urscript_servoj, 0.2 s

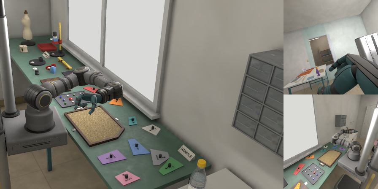R joints -27 81 -101 110 -9 72 144, 182 -331 1122, -52 -81 -29, -84 41 36, 30, tips 13 10 105, 13 67 105, 5 37 63. Torso joints 510. Base. Camera -136 -1390 1739, 43 79 -44, 89 -44 9
servoj([-0.4641, 1.4149, -1.7708, 1.9123, -0.1533, 1.2602, 2.5177])
rq_move(161)
set_thumb([0.013, 0.010, 0.105])
set_index([0.013, 0.067, 0.105])
set_middle([0.005, 0.037, 0.063])
set_torso([0.510])
set_base([0.000, 0.000, 0.0000])

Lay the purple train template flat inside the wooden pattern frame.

servoj([-0.3996, 1.3747, -1.5935, 1.9169, -0.0882, 1.2212, 2.4464])
rq_move(213)
set_thumb([0.014, 0.026, 0.103])
set_index([0.014, 0.052, 0.103])
set_middle([0.006, 0.037, 0.060])
